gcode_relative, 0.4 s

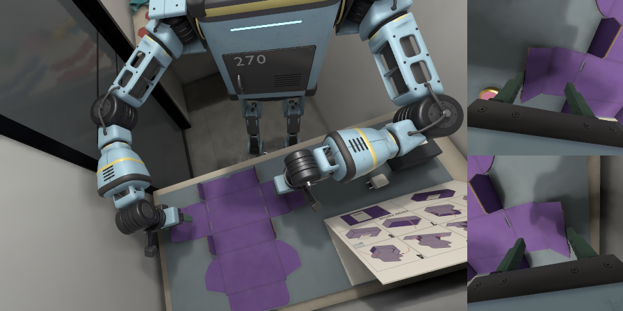R 553 -303 79, -3 10 -99, 30 -95 -10, 76. L 430 66 78, 3 -10 -99, 32 -94 10, 76. Base. Camera 601 33 798, -37 -20 -91, -7 98 -19

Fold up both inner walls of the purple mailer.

T1 G91 G1 X4.0 Y-13.5 Z-4.4 A-0.8 B-0.5 C0.1 S75.9
T2 G91 G1 X-3.8 Y12.7 Z-3.7 A1.4 B0.6 C0.0 S75.8
